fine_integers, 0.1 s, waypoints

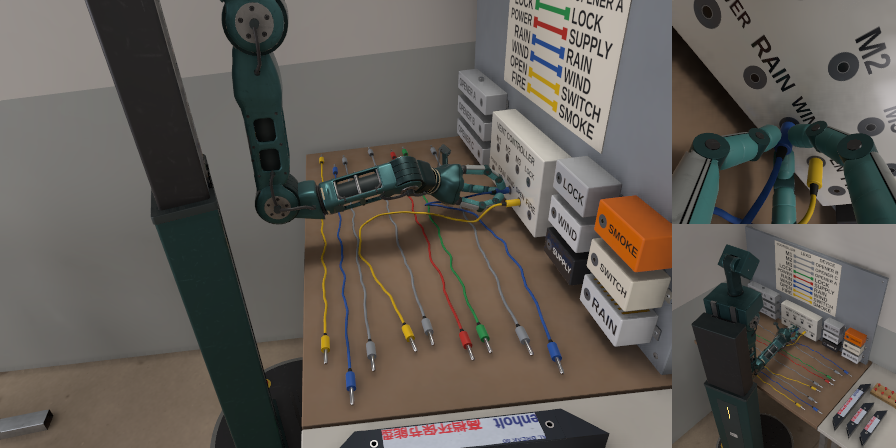R 533 -60 66, 92 -29 -27, -14 -88 45, 9, tips 0 -12 152, 11 6 151, -11 7 151. Base. Camera -55 -872 605, 21 83 -52, 94 -31 -11
53328,-6010,6592,21795,2024,15303,884,0,-1203,15181,1122,648,15128,-1141,659,15088,0,0,0

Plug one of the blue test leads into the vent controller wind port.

54630,-6447,6595,21893,1945,15165,876,0,874,13997,-1364,-844,13353,1140,-730,13415,-9,0,-3
